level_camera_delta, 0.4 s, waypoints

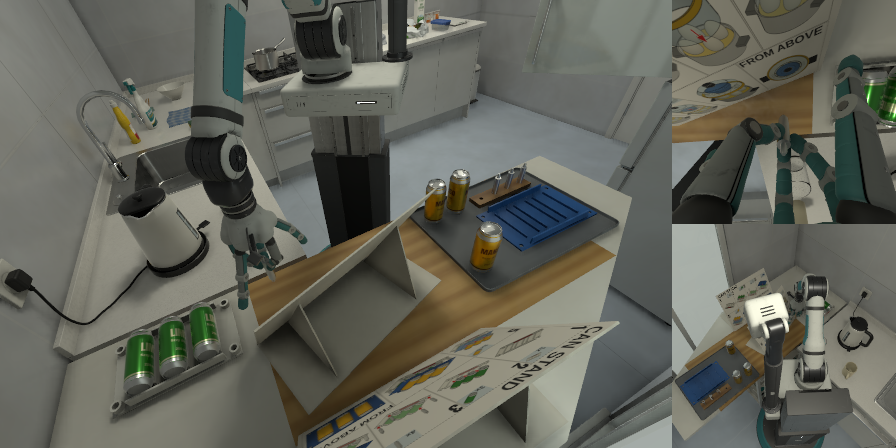R -209 461 409, 0 100 1, -83 0 55, 9, tips 0 -12 145, 95 -31 143, 7 10 146, -8 11 146, -89 -29 146. Camera 637, -9 67 74, 99 13 0

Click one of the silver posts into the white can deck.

R419550419499510501512t500532473i505498496m483475476r517474476l500500500
